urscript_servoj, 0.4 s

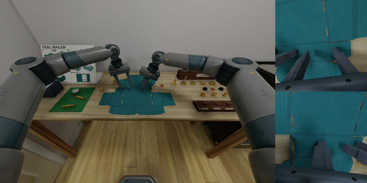R joints 96 25 -97 82 -71 66 -126, 688 -23 17, 1 41 -91, 0 91 41, 0. L joints 96 27 -91 82 102 -82 55, 687 86 39, 0 -22 -97, 1 97 -22, 69. Torso joints 578. Base. Head 0 40. Camera 140 0 452, 76 0 -65, 0 -100 0
servoj([1.6781, 0.4383, -1.6903, 1.4392, -1.2328, 1.1539, -2.2033]) # right
rq_move(255) # right
servoj([1.6796, 0.4674, -1.5890, 1.4377, 1.7841, -1.4240, 0.9584]) # left
rq_move(118) # left
set_torso([0.578])
set_base([0.000, 0.000, 0.0000])
set_head([-0.0009, 0.7008])

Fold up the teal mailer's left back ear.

servoj([1.6670, 0.4343, -1.6960, 1.4318, -1.2370, 1.1506, -2.2077]) # right
servoj([1.6994, 0.4750, -1.6515, 1.4353, 1.7179, -1.5092, 0.9476]) # left
rq_move(106) # left
set_base([0.000, 0.000, -0.0003])
set_head([-0.0022, 0.7005])
